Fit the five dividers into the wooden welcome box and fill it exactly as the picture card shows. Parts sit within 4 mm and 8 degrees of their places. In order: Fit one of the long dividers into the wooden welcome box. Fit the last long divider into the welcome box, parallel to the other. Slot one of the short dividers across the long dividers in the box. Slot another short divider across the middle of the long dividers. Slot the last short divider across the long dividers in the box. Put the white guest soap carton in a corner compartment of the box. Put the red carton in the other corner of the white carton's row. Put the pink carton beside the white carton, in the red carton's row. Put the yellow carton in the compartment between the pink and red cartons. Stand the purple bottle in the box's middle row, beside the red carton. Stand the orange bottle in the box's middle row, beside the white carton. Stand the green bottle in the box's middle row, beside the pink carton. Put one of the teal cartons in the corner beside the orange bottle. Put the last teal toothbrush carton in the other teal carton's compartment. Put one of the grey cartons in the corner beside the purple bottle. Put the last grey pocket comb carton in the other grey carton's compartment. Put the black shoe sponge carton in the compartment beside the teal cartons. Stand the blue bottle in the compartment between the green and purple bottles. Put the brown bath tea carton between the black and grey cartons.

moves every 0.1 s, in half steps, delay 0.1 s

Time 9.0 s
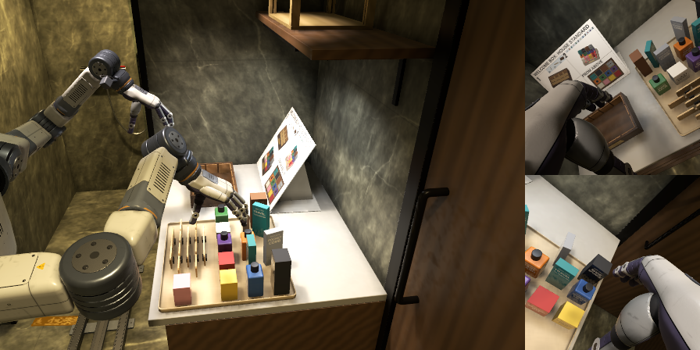C527 R476629443500600500598500517096t515488623i521606624m504606625r487607622l472604602e446596356 L413607530500600500402500483096t515512623i521394624m504394625r487393622l472396602e327611536

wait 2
Li501500500r500511501l500502501
Li502500500m501500500r500542494l502524507
Lm502500500r502564467l506554496
Li502500500r503552448l507562468
Lr502525456l504538454
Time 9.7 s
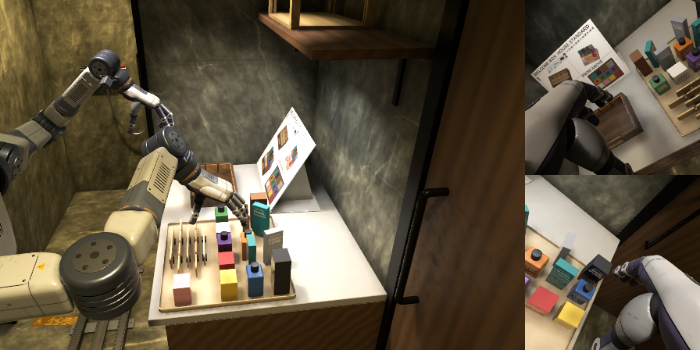C527 R476629443500600500598500517096t515488623i521606624m504606625r487607622l472604602e446596356 L413607530500600500402500483096t515512623i523395624m505394625r488449604l476436606e327611536

Ll502512462
Lr500500495l500500484
Lr500499495l501500495
R500496500 L500498500
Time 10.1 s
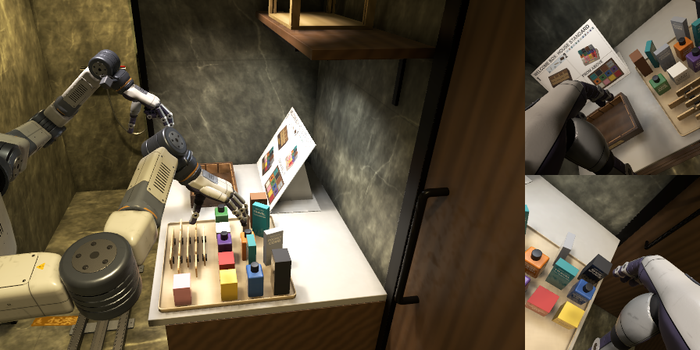C527 R476629443500600500598500517096t515488623i521606624m504606625r487607622l472604602e446596356 L414607530500600500402500483096t515512623i524395624m506394625r490461570l478462561e327611536

R500488500e500488500 L500488500e500488500
R500478500e500476500 L500476500l500500499e500476500
R500466500e500464500 L500464500e500464500
R500456500e500458500 L500456500e500458500
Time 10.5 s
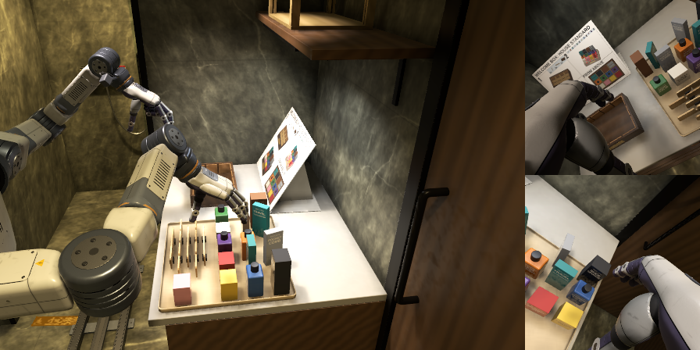C527 R476625443500600500598500517096t515488623i521606624m504606625r487607622l472604602e446591356 L414604530500600500402500483096t515512623i524395624m506394625r490460566l479461560e327606537

R500446500e500450500 L500446500e502448501
R500442500e500446500 L500442500e502444501
R500442500e500446500 L500444500e502444501
R500450500e500450500 L500450500e500450500
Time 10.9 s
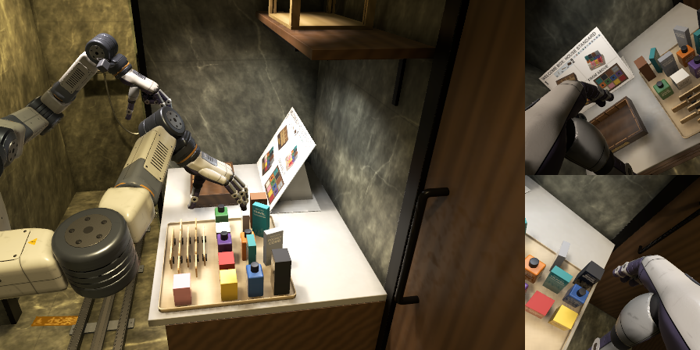C527 R476614443500600500598500517096t515488623i521606624m504606625r487607622l472604602e446581357 L414593531500600500402500483096t515512623i524395624m506394625r490460566l479461560e327596537

R500454500e500452500 L500454500e500454500
R500454500e500454500 L500454500e500454500
R500454500e500454500 L500454500e500454500
R500452500e500454500 L500452500e500452500
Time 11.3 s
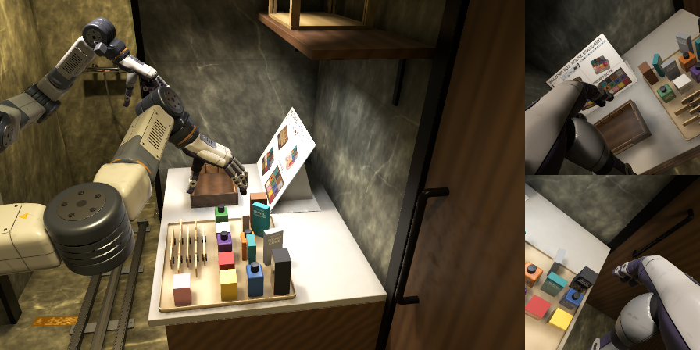C527 R476605443500600500598500517096t515488623i521606624m504606625r487607622l472604602e446571357 L414583531500600500402500483096t515512623i524395624m506394625r490460566l479461560e327586537

R500454500e500454500 L500454500e500454500
R500454500e500454500 L500454500e500454500
R500456500e500454500 L500456500e500456500
R500456500e500456500 L500458500e500456500
